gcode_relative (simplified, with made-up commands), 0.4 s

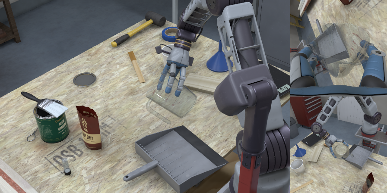R 752 -110 162, -16 65 -74, 75 -41 -52, 109, tips 18 -63 148, 18 62 147, -18 59 147, -18 -59 147. Camera -113 767 1129, 58 -52 -63, -70 -71 -7

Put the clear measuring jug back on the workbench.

G91 G1 X29.2 Y-21.5 Z2.4 A7.3 B-13.7 C-4.1 S94.4
